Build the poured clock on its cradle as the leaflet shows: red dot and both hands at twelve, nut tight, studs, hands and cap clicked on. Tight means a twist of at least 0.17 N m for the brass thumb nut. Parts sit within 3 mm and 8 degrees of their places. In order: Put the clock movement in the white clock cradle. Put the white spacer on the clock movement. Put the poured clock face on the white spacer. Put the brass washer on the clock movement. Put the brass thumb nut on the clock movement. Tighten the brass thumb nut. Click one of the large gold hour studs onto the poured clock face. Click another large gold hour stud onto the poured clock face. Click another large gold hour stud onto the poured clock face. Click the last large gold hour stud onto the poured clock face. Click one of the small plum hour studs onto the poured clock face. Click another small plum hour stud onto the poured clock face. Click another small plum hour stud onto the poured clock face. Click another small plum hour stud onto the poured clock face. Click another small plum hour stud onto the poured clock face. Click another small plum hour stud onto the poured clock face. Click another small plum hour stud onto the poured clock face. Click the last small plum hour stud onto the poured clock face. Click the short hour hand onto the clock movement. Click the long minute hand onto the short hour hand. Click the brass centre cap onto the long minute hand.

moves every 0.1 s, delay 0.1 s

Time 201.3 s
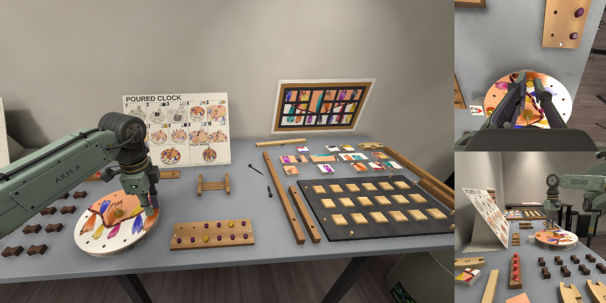C534 R444607339500600500511500401015e412556255

R500508500
R500508500
R500510501
hold
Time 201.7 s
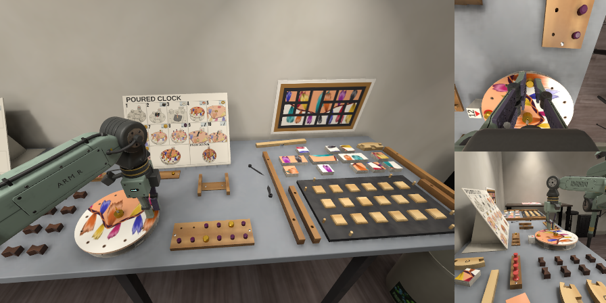C534 R444609339500600501511501401015e412557255

hold
R500506500
R500503500
R500500500
R500498500
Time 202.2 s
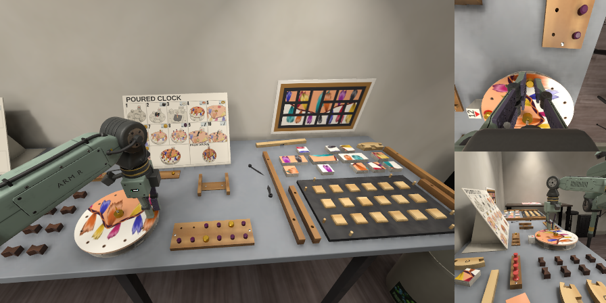C534 R444609339500600501511501401015e412557255

hold
R500498500
hold
hold
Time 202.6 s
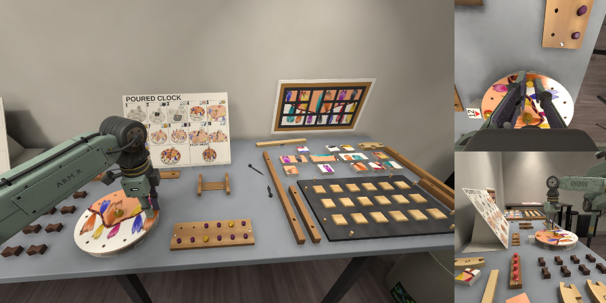C534 R444608339500600500511500401015e412557255

R500499500
hold
hold
R500501501500499500500
R500502502500498500510
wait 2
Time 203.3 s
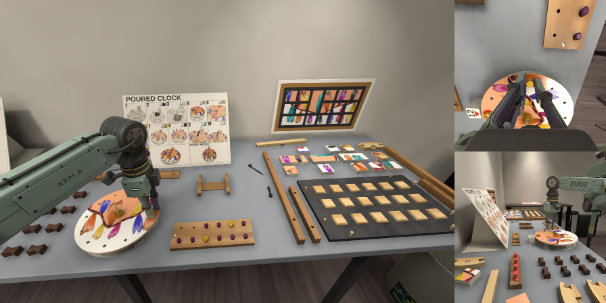C534 R444609340500600500513500401020e412557255

hold
hold
hold
R508492497e503491500
R518485493e504487499
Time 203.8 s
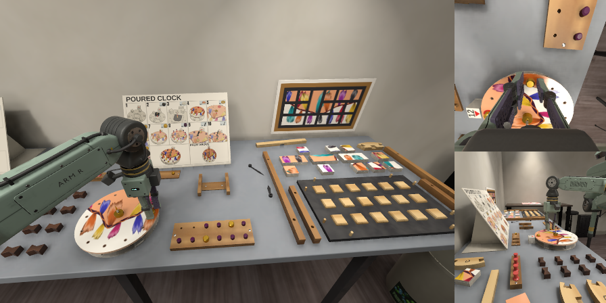C534 R444609340500600500513500401025e412557255

R533487486500501500500e504488500
R546496481e503491501
R553500478499502500500e504490505
R554500478e505489509
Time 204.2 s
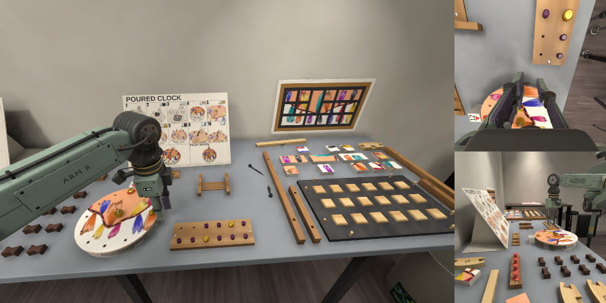C534 R456605334500600501512501401025e413553255

R554500477500502500500e505492513
R551501479500502499500e502505521
R540507484e500511522
R525512490e500509516
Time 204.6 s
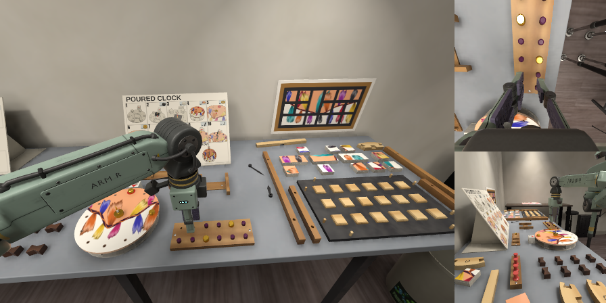C534 R480605324499600501509501400025e415551263

R512510495
R505504498
hold
hold
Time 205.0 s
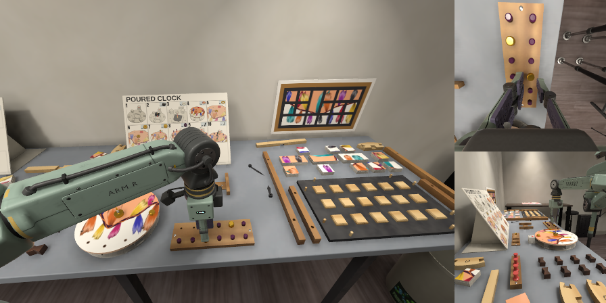C534 R485608322500600500509500400025e415552265

hold
hold
hold
R500507500
R500514499
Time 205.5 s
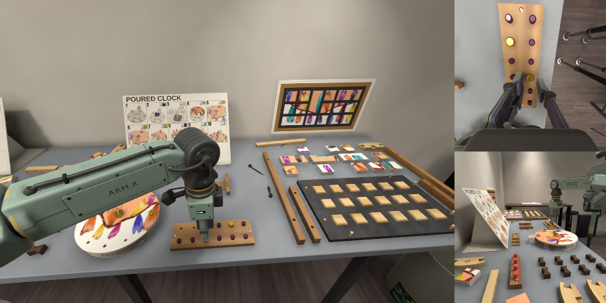C534 R485609323500600500509500400025e415553265

R500517499
R500514499
R500508499
hold
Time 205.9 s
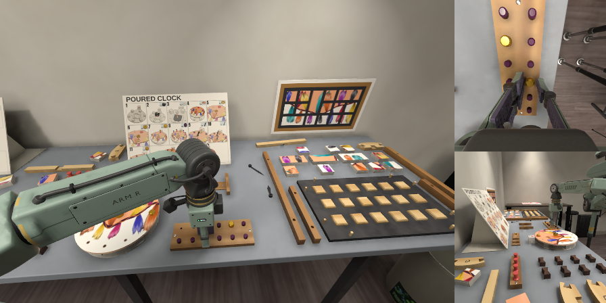C534 R485615322500600500509500400025e414556265

hold
R500500500500500500475
hold
hold
hold
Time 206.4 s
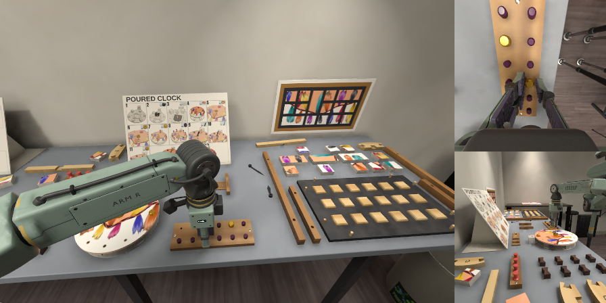C534 R485615322500600500509500400018e414556265

hold
hold
hold
hold
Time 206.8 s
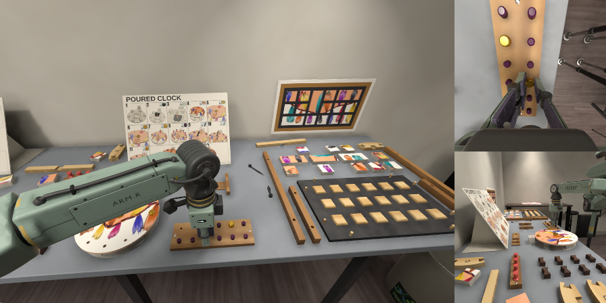C534 R485615322500600500509500400015e414556265

hold
hold
R499485501
R496472500e503488494
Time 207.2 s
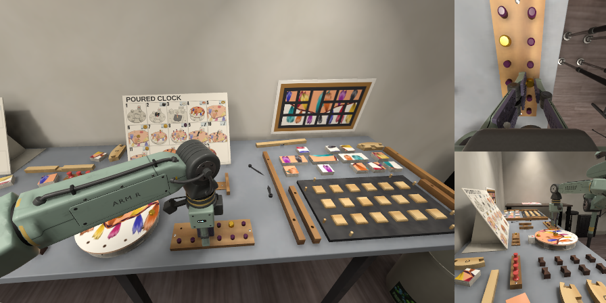C534 R485613322500600500509500400015e414555265

R480470498e499492480
R462479495e494503467
R448489494e490515459
R443496493e491518458
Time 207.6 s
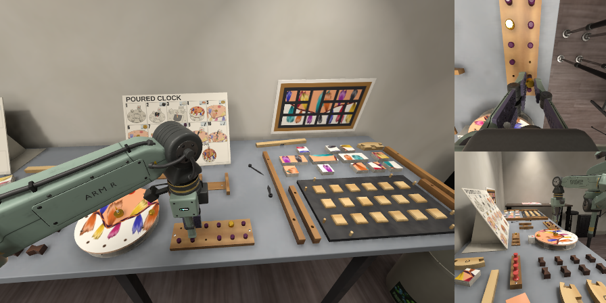C534 R471603321501600500509500400015e412556253

R442500493e494517461
R442501493e500504461
R441501492e504495461
R442500492e504498467
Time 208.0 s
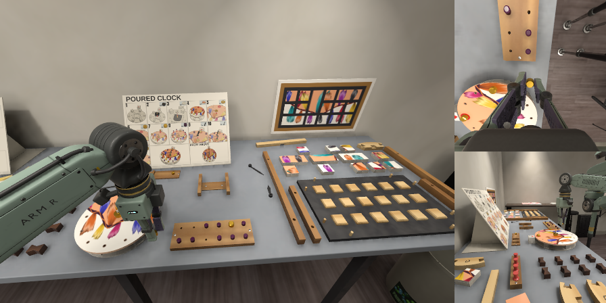C534 R448603318501600500509500400015e411559237

R441500492e502507474
R444502493e503502479
R457506495e505492484
R472510497e504493490
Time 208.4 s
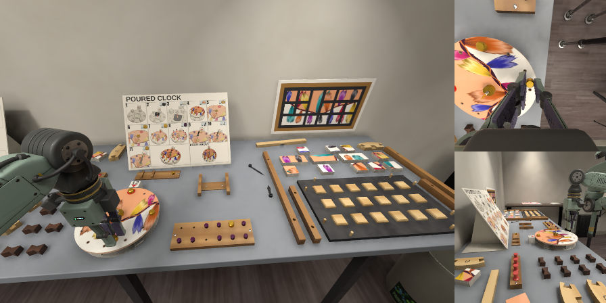C534 R427604315501600500509500400015e412561229

R487509499
R495504500
hold
R500500500
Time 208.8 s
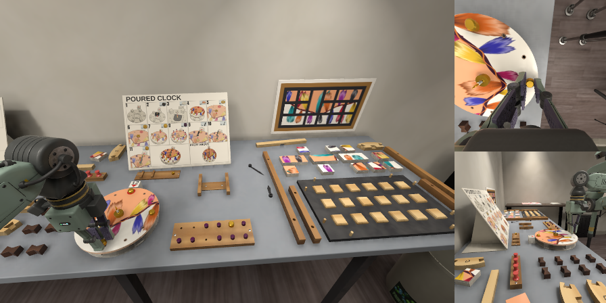C534 R422606315500600500509500400015e413559226

hold
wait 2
R500504500
R500508501
R500509501
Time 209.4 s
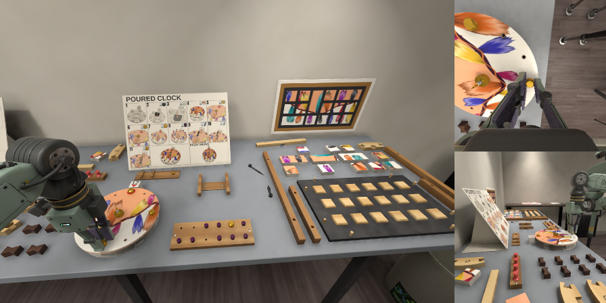C534 R422607315500600500509500400015e413560226

R500507500
R500508500
R500510500
hold
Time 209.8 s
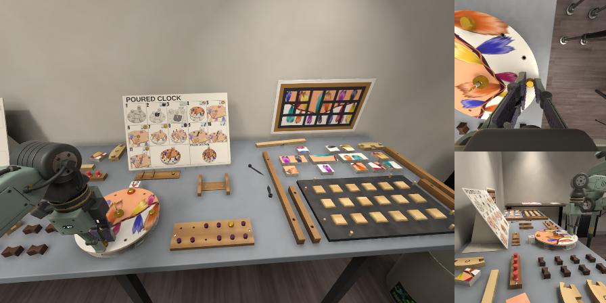C534 R422609315500600500509500400015e412561226

hold
R500506500
R500503500
R500500500
R500498500
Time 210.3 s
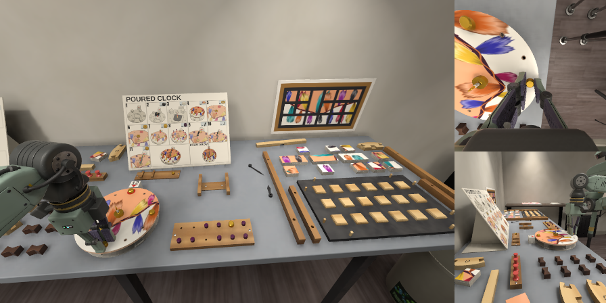C534 R422609315500600500509500400015e412561226

R500497501e501495500
hold
hold
R500500500
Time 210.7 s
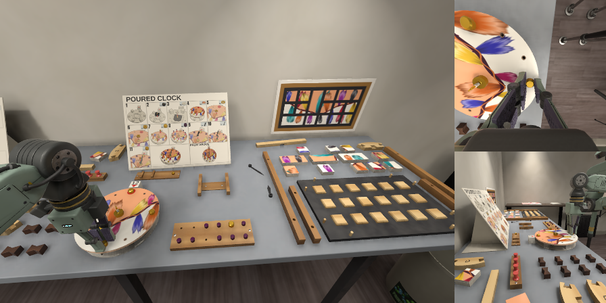C534 R422608315500600500509500400015e413560226

hold
hold
R500501500
R500502500500500500510
R500502500
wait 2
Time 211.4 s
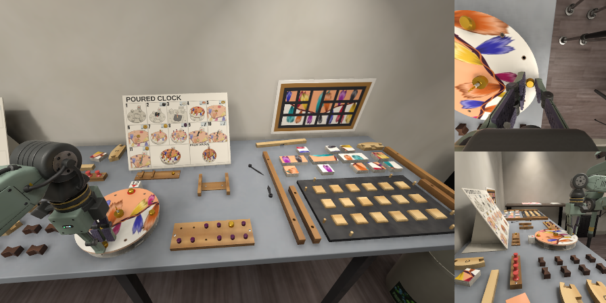C534 R422609315500600500509500400021e413560226

hold
hold
R509492502
R519485505
R536487509500501501500e501486514
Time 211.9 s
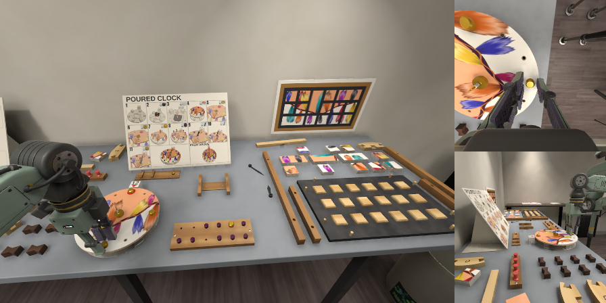C534 R424607316500600500509500400025e413559228

R549495512e500486520
R557499513e500487526
R557500514e500488530
R558500514500501499500e502487535
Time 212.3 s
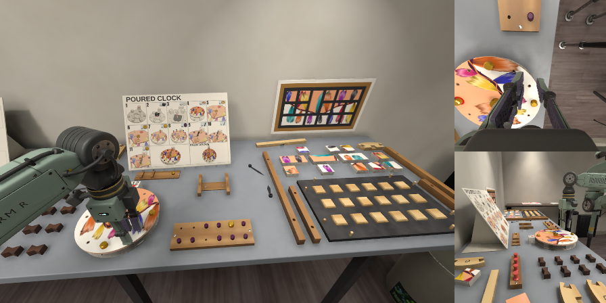C534 R441605320499600500508500400025e413554235

R557500514
R557500514e501500546
R557500514e503502550
R558500514e508498552
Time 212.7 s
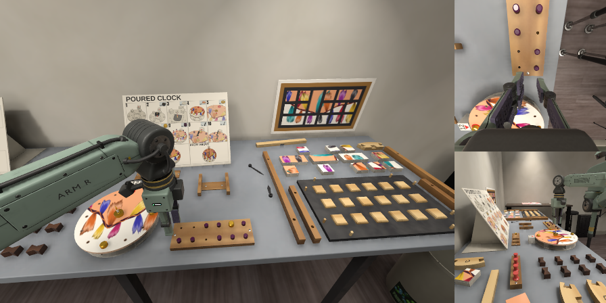C534 R465604325499600500507500400025e414550252

R557500513e511503555
R558500514
R555502514
R542506510e517502541
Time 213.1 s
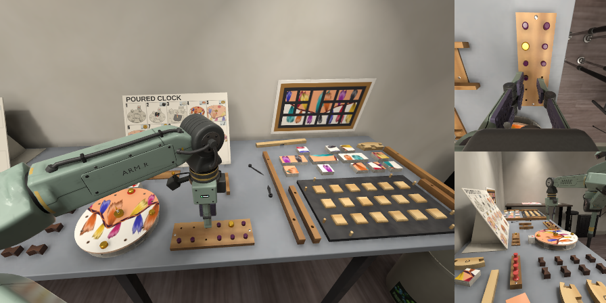C534 R492605331499600500507500400025e422549280

R526511506501501499500e509516530
R511510503e502517516
R504504501
R501500500
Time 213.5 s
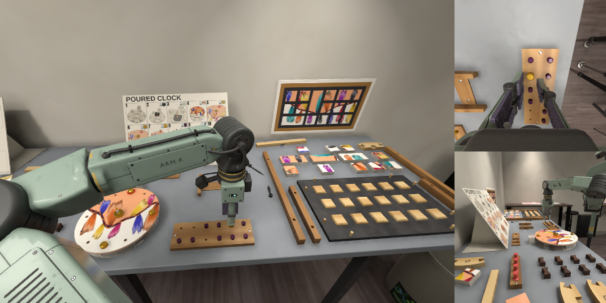C534 R502608333500600500506500400025e424554288

R500500500500500500500
hold
hold
hold
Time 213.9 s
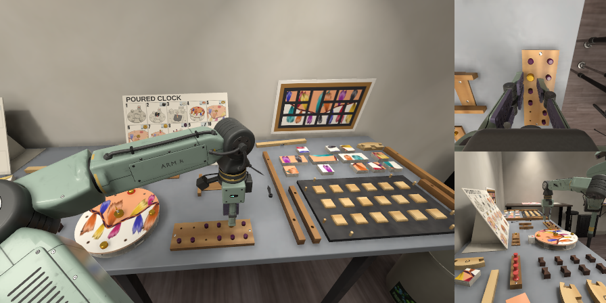C534 R502608334500600500506500400025e424554288

R500507500
R500514500
R500516499
R499513499
R499508499
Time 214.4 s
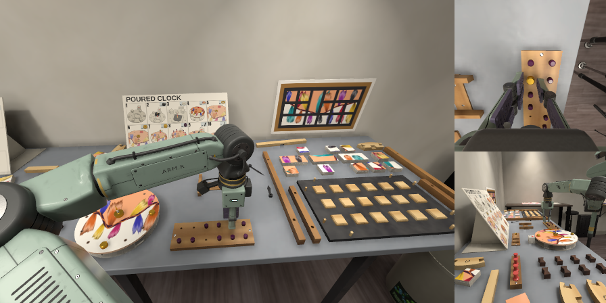C534 R502613333500600500506500400025e423557289

R500503500
hold
R500500500500500500475
R500500500
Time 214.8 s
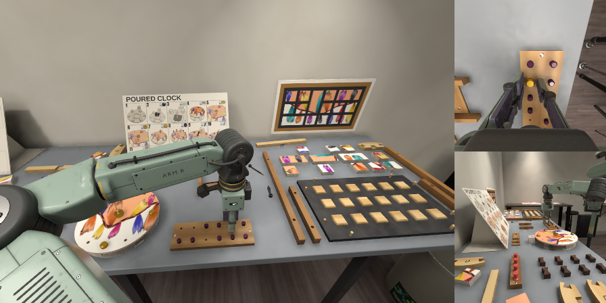C534 R502615333500600500506500400025e423557289

hold
hold
hold
hold
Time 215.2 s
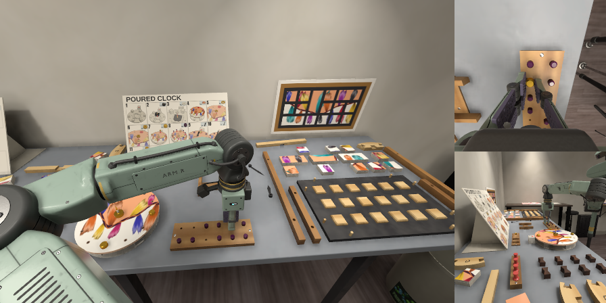C534 R502615333500600500506500400015e423557289

hold
hold
hold
hold
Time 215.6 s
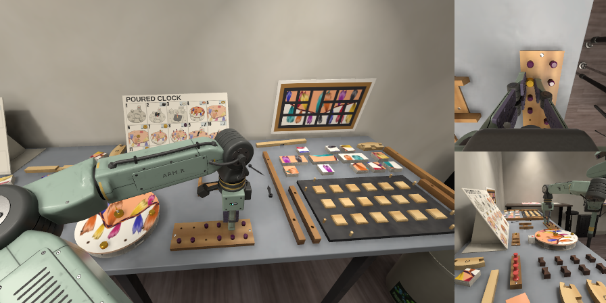C534 R502615333500600500506500400015e423557289

R500487500
R497474500e501488494
R482469500e495489483
R465474501e487497472
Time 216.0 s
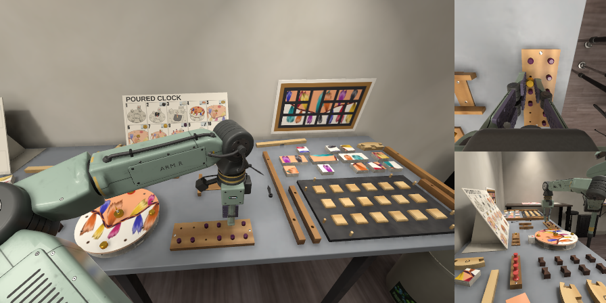C534 R499606333500600500506500400015e423554286

R451483502e482506466
R446491502e481511464
R444495502e483512464
R444495501e487508465
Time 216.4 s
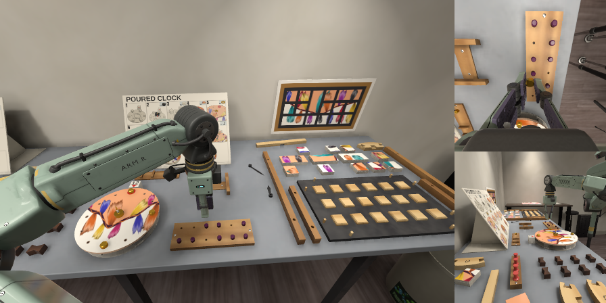C534 R481601334501600500507500400015e417556275

R443495501e492495462
R443496501e495492465
R444496502e495499472
R444495502e495506478
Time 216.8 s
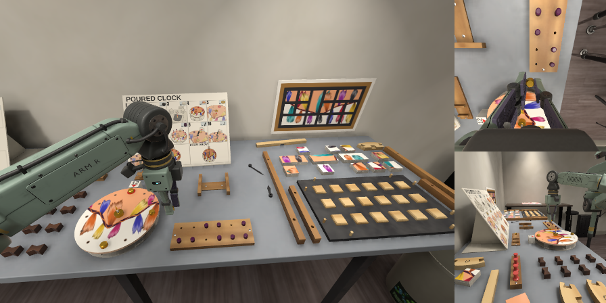C534 R455599335500600500506500400015e412557258

R444495502e499497479
R444496501e502489480
R445496501e501493485
R444497502e499500490
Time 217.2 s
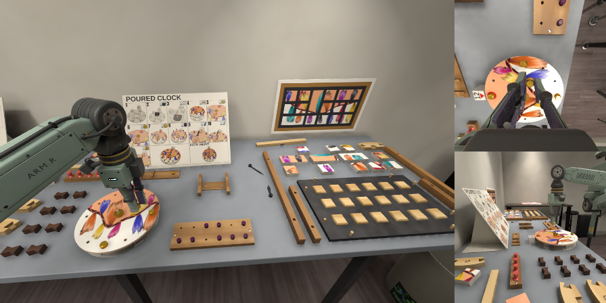C534 R432597336500600500506500400015e412556250

R444500502e498505495
R445504502e498507499
R447511502e498509500
R451518502e497512502
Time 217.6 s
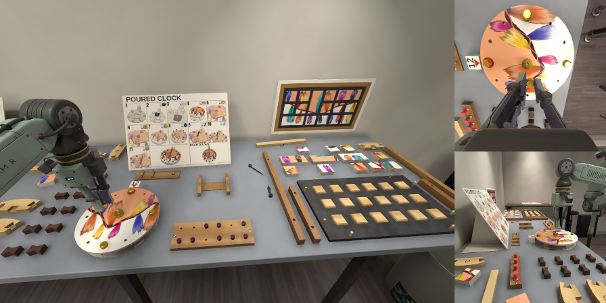C534 R408598336501600500507500400015e411558249

R464521502e497512502
R479520502
R491513501
R497506501
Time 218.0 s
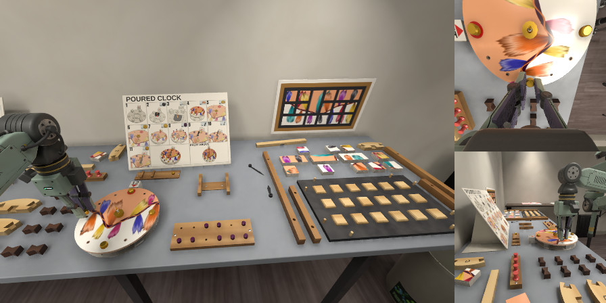C534 R398606337500600500506500400015e410563249

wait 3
R500500500
hold
hold
R500504500
R499508500
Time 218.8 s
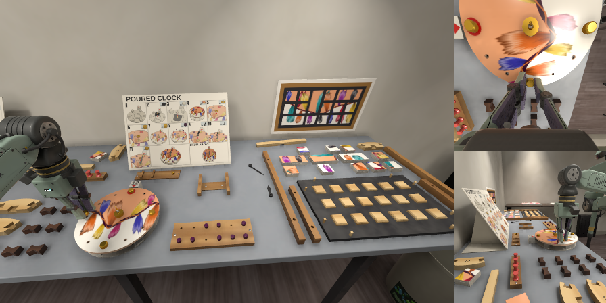C534 R397606337500600500506500400015e410563249

R499509500
R500507500
R500507500
R500510500
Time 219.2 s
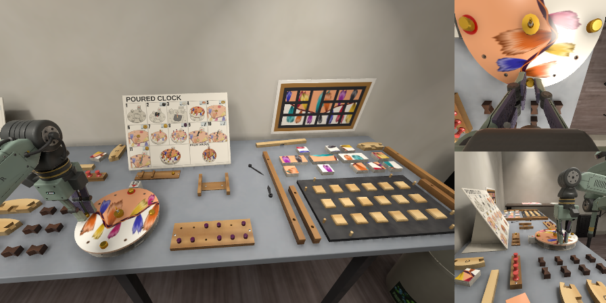C534 R397609337499600500506501400015e409565249

hold
hold
R500506500
R500503500
R500500500
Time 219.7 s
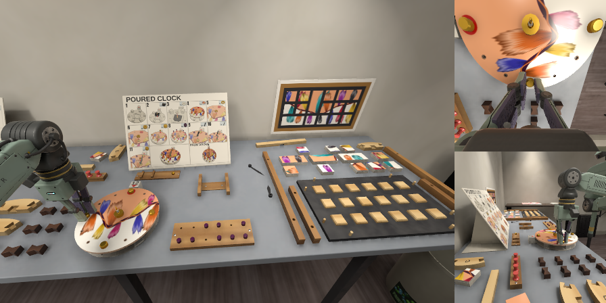C534 R397609337500600500506500400015e409565249

R500498500
R500497500
hold
hold
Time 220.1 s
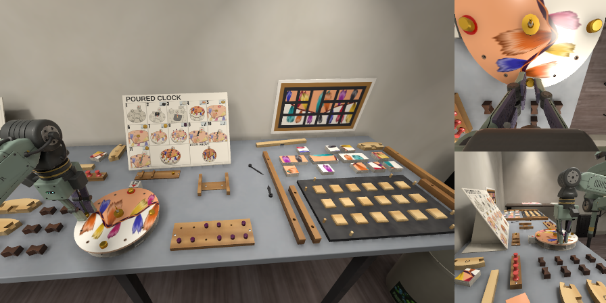C534 R397608337500600500506500400015e410565249

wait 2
R500501500
R500502500500500500510e500499500
R500502500e500499500
Re500499500
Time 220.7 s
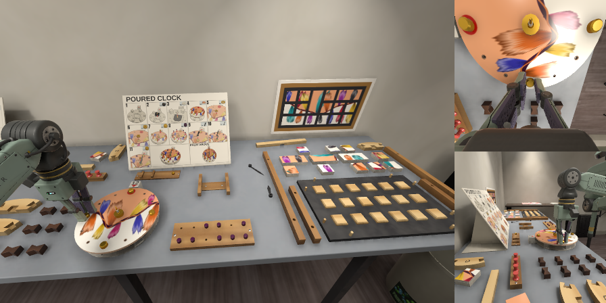C534 R397609337499600500506500400018e410565249

hold
hold
hold
R505489499500500500495
R512478497
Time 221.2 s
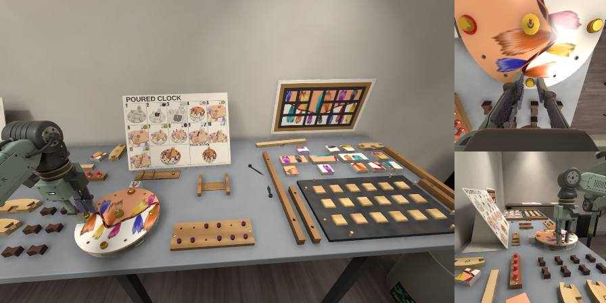C534 R398608337500600500506500400024e410564249

R527473494e504483494
R540476491e504483490
R548482489e503488490
R550490489e502493491
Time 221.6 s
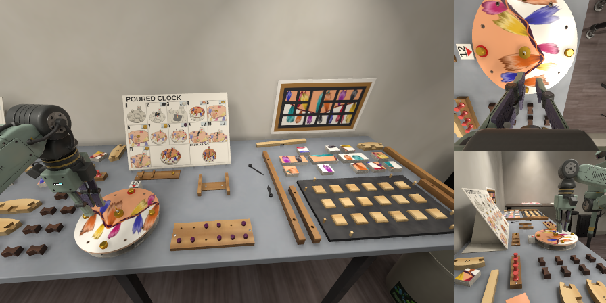C534 R412598334499600500506501400020e411558245

R554498489e502494493
R554503488e502494494
R553507488e501497497
R552509489e500499500
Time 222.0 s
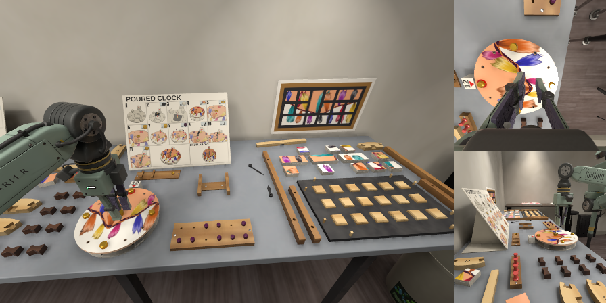C534 R434598329498600500506500400020e412555243

R552510489e500499504
R553510489e501496507
R553511489e502493510
R550512490e502493512
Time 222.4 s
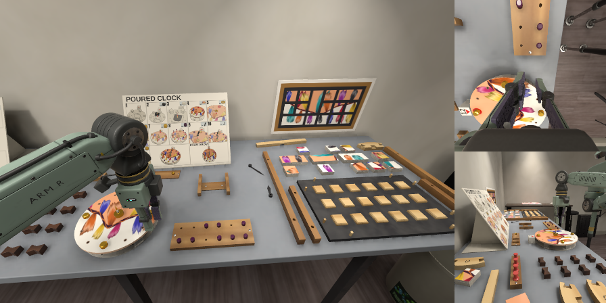C534 R456602324499600500506500400020e413553246

R536514492
R522515495
R510511498
R504505500
